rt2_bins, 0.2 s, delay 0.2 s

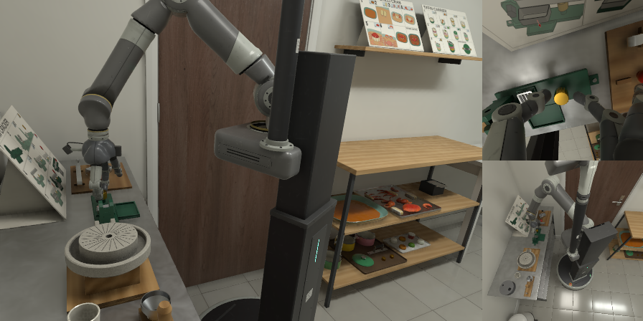R 442 361 52, 0 0 -100, 70 -72 0, 41, tips 0 -34 176, 30 125 157, 0 30 178, -30 123 159. Base. Camera -484 912 529, 55 -77 -32, -80 -60 8

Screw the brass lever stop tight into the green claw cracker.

0 128 128 128 128 128 128 188 128 128 128 128 128 128 128 128 128 128 128 128 128 128 128
